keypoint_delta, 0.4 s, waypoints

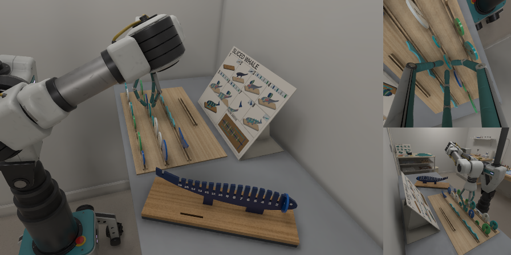R -145 506 858, 0 100 0, -75 0 66, 23, tips 0 -18 200, 16 9 200, -15 9 200. Base. Camera 1429, 3 59 81, 100 -5 0

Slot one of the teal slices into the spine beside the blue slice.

R500503500486501511513501488t500510500i492495500m508495500 B500501500
